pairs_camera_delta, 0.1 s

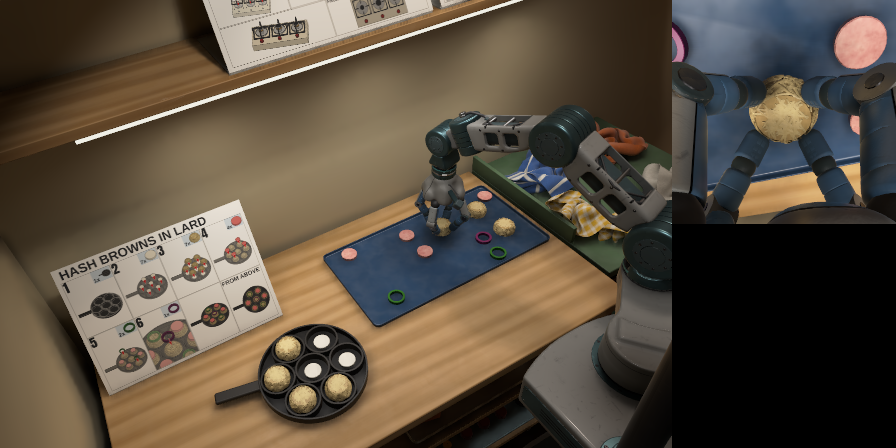R 279 -6 1433, 9 75 66, -84 -29 45, 43, tips 0 -31 156, 31 0 157, 0 31 157, -31 0 157. Base. Camera 1024, -9 -75 -66

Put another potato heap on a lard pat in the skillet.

position x=-23 y=-4 z=-36 rotation rx=-0.1 ry=+0.0 rz=-0.1 grip=-15 thumb thumb_x=+0 thumb_y=+6 thumb_z=-3 index index_x=-12 index_y=+0 index_z=-4 middle middle_x=+0 middle_y=-13 middle_z=-5 ring ring_x=+11 ring_y=+0 ring_z=-4
